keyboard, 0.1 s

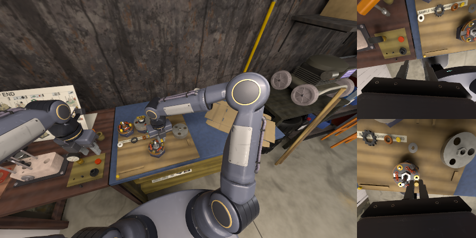R -89 554 355, 0 100 -1, 90 0 43, 12. L -353 462 239, 0 100 0, 100 0 1, 40. Base. Camera 666, 0 74 67, 100 0 0

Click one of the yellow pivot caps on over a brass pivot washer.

R> f5 x12
